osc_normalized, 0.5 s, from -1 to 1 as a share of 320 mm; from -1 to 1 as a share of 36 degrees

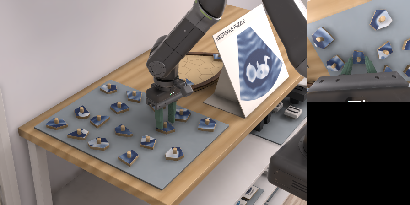R 500 137 35, 0 -1 -100, 10 99 -1, 37. Base. Camera -273 1090 874, 55 -64 -53, -76 -65 1

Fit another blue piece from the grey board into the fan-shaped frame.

[0.000, 0.000, -0.010, -0.001, -0.005, 0.000, 1.00, 0.000, 0.000, 0.000]
